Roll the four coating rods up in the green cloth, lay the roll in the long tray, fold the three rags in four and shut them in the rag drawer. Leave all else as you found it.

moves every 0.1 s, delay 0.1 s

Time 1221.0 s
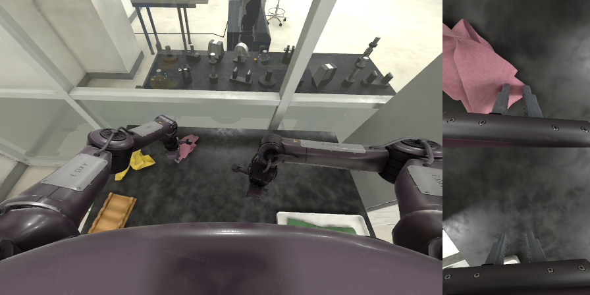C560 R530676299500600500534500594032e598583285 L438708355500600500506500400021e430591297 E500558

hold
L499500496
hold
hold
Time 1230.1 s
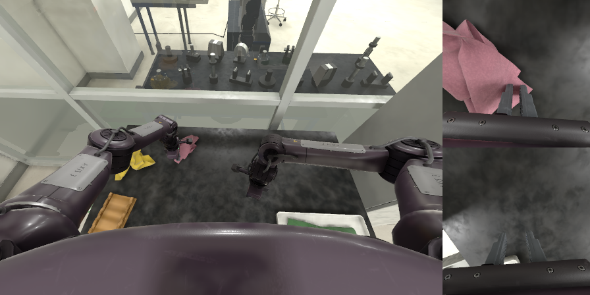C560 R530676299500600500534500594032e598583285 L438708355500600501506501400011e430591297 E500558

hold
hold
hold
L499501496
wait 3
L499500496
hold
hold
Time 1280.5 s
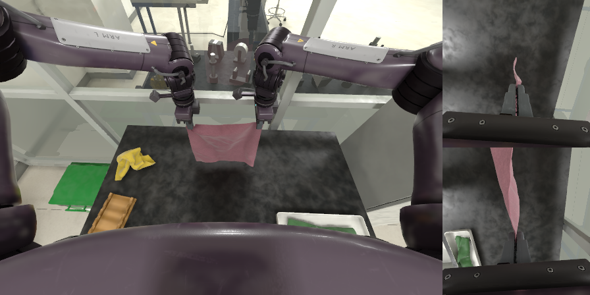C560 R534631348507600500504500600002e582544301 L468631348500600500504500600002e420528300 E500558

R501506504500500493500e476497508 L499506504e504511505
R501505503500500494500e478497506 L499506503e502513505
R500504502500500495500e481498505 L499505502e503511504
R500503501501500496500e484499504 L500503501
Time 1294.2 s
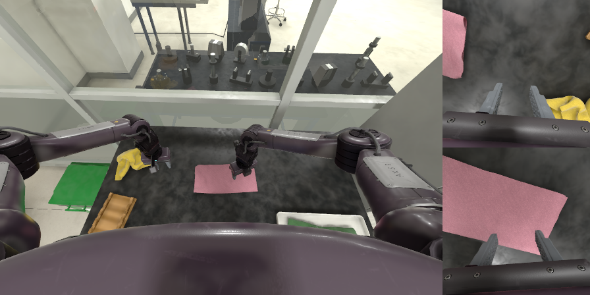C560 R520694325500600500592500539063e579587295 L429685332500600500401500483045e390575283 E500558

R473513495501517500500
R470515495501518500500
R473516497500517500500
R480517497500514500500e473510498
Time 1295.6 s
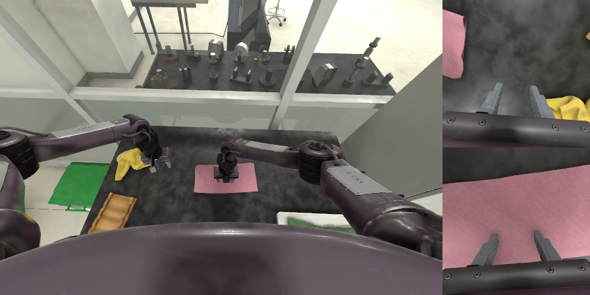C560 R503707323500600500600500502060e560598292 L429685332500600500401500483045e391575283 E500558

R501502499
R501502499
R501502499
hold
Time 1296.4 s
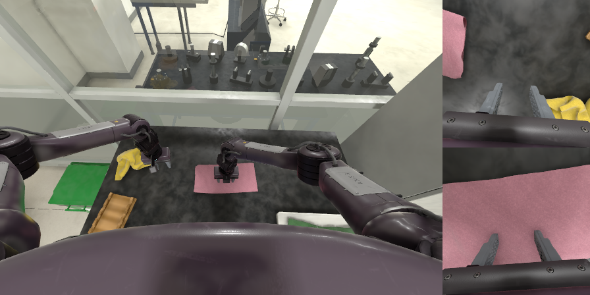C560 R503709323500600500600500502060e559599292 L429685332500600500401500483045e391575283 E500558

R501501499500500500504
hold
hold
R501501499500500500494
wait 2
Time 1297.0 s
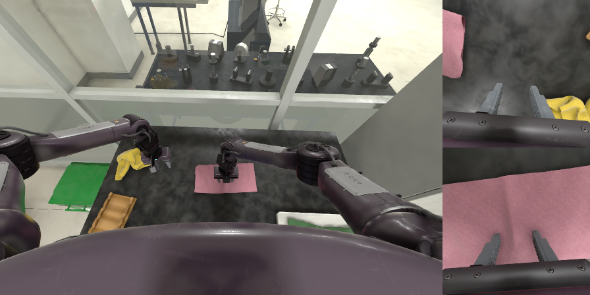C560 R503709323500600500600500502054e559599292 L429685332500600500401500483045e391575283 E500558

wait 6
R501502498
hold
R501501498
hold
hold
hold
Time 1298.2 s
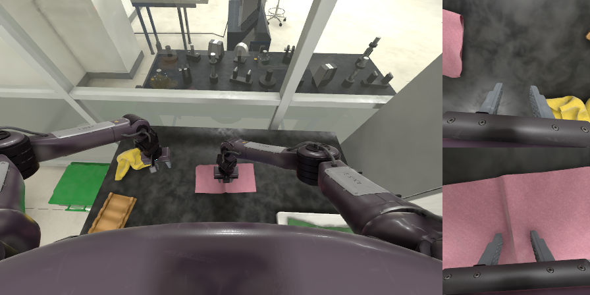C560 R503709323500600500600500502047e558599292 L429685332500600500401500483045e391575283 E500558

hold
hold
hold
R501502498
hold
hold
hold
R501501498
hold
hold
hold
hold
R501502498
hold
hold
hold
R501501498
hold
hold
hold
R501502498
hold
hold
R501501498
hold
hold
R501502498
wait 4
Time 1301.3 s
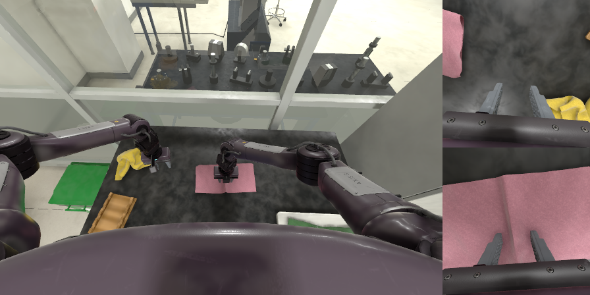C560 R503709323500600500600500502047e558599292 L429685332500600500401500483045e391575283 E500558

hold
R502501498
hold
hold
R501502498500500500493
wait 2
R501501498500500500504
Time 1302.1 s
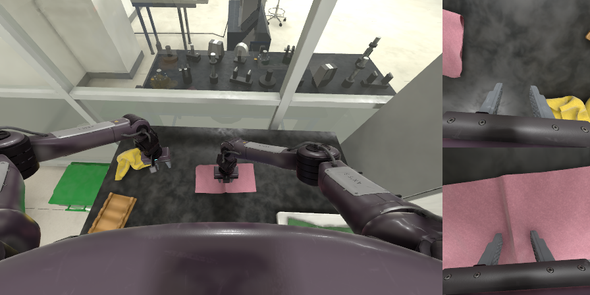C560 R503709323500600500600500502047e559599292 L429685332500600500401500483045e391575283 E500558

hold
R502502499
R502502498500500500493
hold
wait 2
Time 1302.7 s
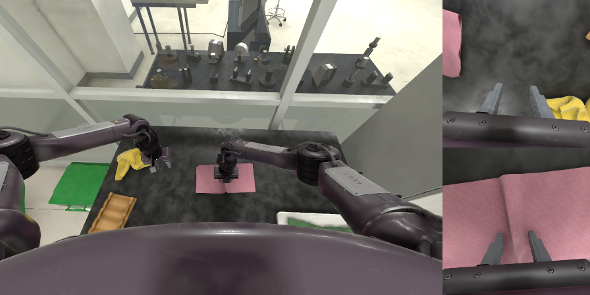C560 R503709323500600500600500502037e559599292 L429685332500600500401500483045e391575283 E500558

R502501498
hold
R501502498500500500493
hold
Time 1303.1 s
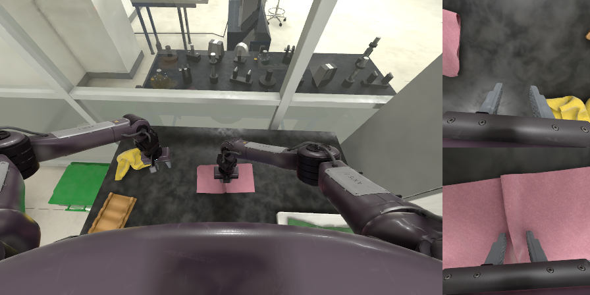C560 R503709323500600500600500502027e559599292 L429685332500600500401500483045e391575283 E500558

hold
hold
R502502498500500500494
hold
R502502498500500500497
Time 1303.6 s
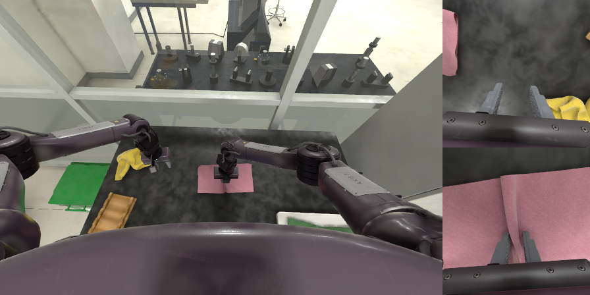C560 R503709323500600500600500502021e559599292 L429685332500600500401500483045e391575283 E500558

hold
R502502498500500500495
hold
hold
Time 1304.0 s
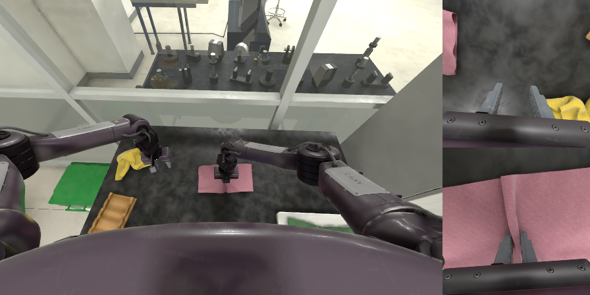C560 R503709323500600500600500502014e559599292 L429685332500600500401500483045e391575283 E500558

hold
R501502498500500500495
hold
R502502498500500500497
hold
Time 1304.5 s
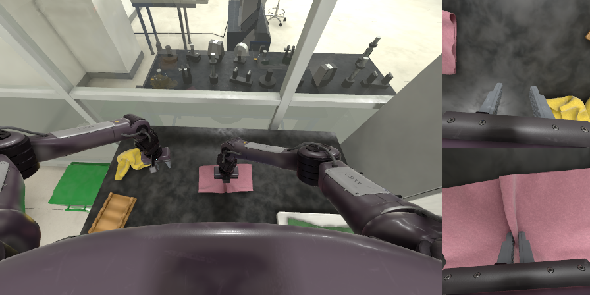C560 R503709323500600500600500502008e559599292 L429685332500600500401500483045e391575283 E500558

hold
hold
hold
R502503498
hold
R502502498
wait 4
R502503498
hold
R502502498
hold
hold
hold
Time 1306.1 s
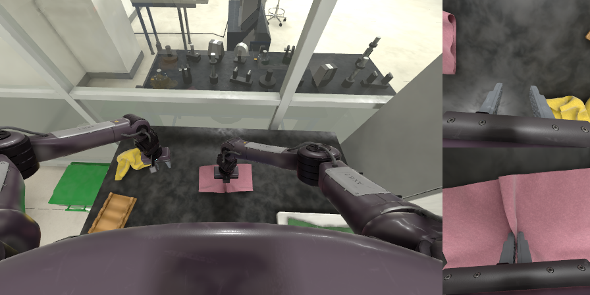C560 R503709323500600500600500502003e559599292 L429685332500600500401500483045e391575283 E500558

hold
R502503498
hold
R502502498
hold
hold
hold
R502503498
hold
R502502498
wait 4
R502503498
hold
R502502498
hold
hold
R502503498
hold
R502502498
hold
hold
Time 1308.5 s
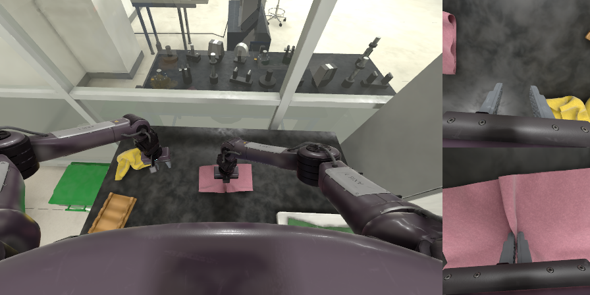C560 R503709323500600500600500502003e559599292 L429685332500600500401500483045e391575283 E500558

hold
hold
R502503498
hold
R502502498
hold
hold
R502503498
hold
R502502498
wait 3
R502503498
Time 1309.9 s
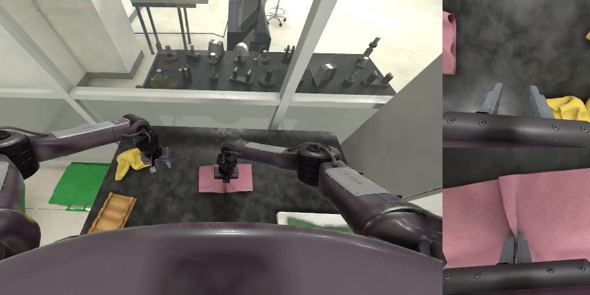C560 R503709323500600500600500502003e559599292 L429685332500600500401500483045e391575283 E500558

hold
R502502498
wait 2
R501498499
R502496498
R502490498
R502483498
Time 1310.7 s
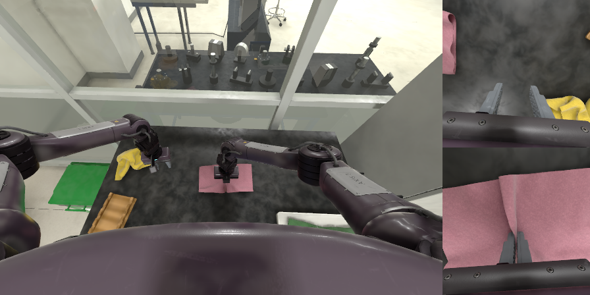C560 R504707323500600500600500502003e560599292 L429685332500600500401500483045e391575283 E500558

R502478498500499500500
R501475498
R502475498499500500500
R503475498
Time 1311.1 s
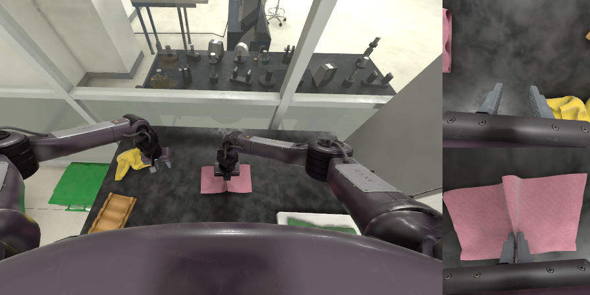C560 R504698322500600500600500502003e564596293 L429685332500600500401500483045e390575283 E500558

R504477497
R503481497
R503487497e503493504
R502492498
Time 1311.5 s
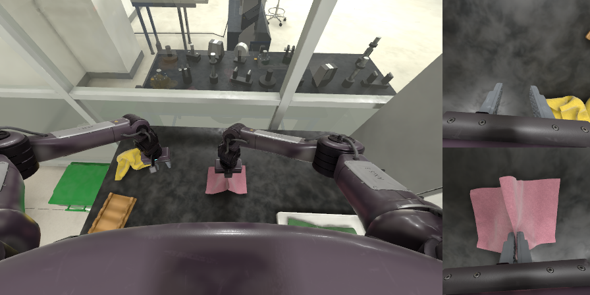C560 R505689322500600500600500502003e568593295 L429685332500600500401500483045e390575283 E500558

R501496498
hold
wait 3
R502500499
L501499499
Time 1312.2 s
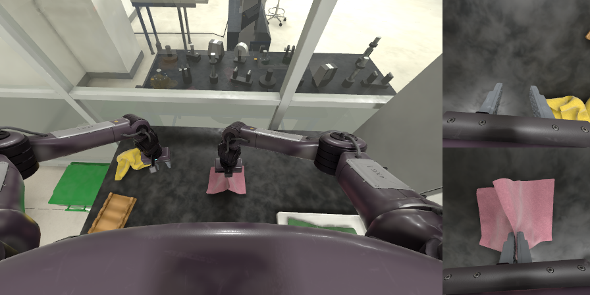C560 R505687322500600499600500502003e569592295 L429685332500600500401500483045e390575283 E500558

hold
hold
hold
R502494498
R504486497
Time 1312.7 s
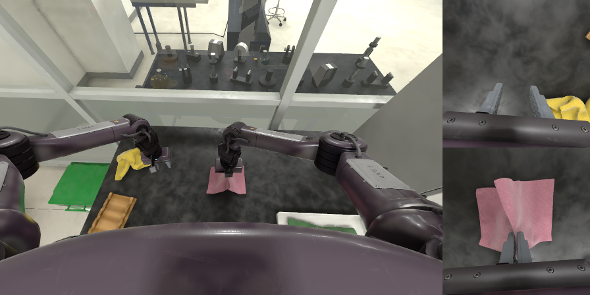C560 R505686321500600499600500502003e570592295 L429685332500600500401500483045e391575283 E500558

R507476495
R511468492e517482505
R518465490e522470508
R525466488500500500500e526462508
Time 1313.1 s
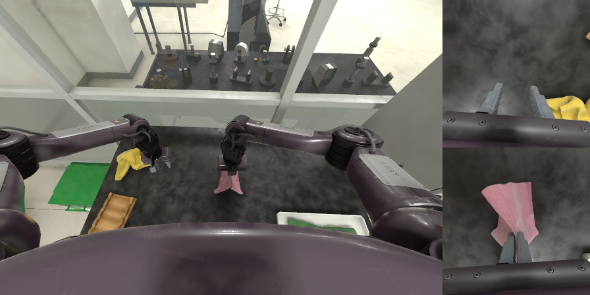C560 R510674319500600500600500502003e578584297 L429685332500600500401500483045e391575283 E500558

R533470485e532464501
R540474484e537466494
R544480483e539474486
R545485482e540485478
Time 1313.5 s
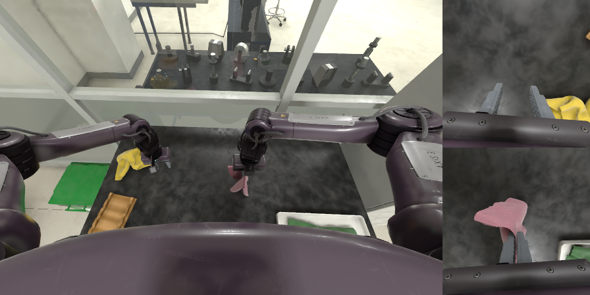C560 R524663313500600500600500502003e589572297 L429685332500600500401500483045e391575283 E500558

R545490481e539489473
R544492481500501500500e537491469
R544493481e535489466
R544495480
